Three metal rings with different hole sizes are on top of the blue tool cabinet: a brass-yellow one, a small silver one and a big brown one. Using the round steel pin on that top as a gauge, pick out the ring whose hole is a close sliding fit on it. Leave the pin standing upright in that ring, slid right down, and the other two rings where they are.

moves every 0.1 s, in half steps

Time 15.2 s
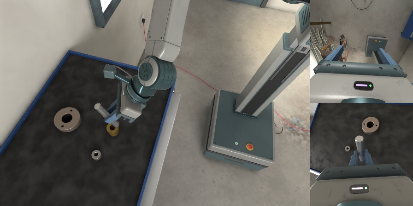C559 R472633316438577487492510599018e527534392 L739601276500600500404500528110e781497341

R500502498521468512500
R500498500515478510500
R502498502509486507500
R502496502
R502496502502496502500
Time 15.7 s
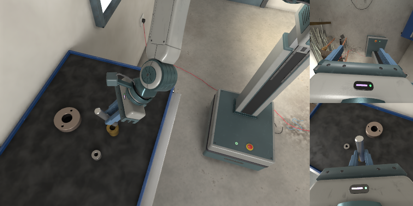C559 R472634316435575485476499597018e527535392 L739601276500600500404500528110e781497341

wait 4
R504494502
hold
R504494504
hold
hold
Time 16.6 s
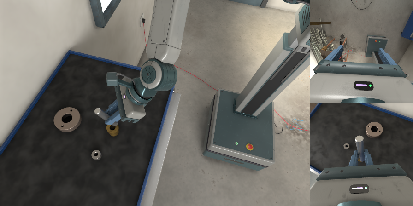C559 R472634316435574485475498597018e526535393 L739601276500600500404500528110e781497341

hold
R500498498
R499502494
R497504492
R499504494
hold
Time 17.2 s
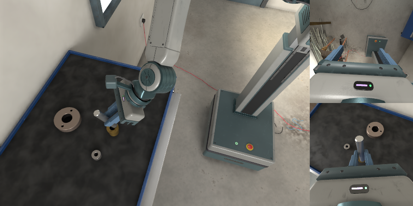C559 R471635315435574485475498597018e527535390 L739601276500600500404500528110e781497340

hold
hold
hold
hold
hold
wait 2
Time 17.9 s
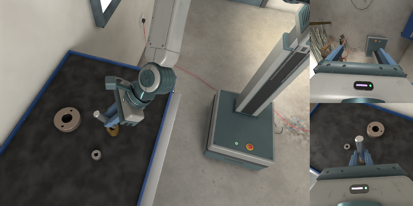C559 R471636315435574485475498597018e527536390 L739601276500600500404500528110e781497341

hold
R502494502
R502496500
R500498498
R502502498
R500502500
R500500500
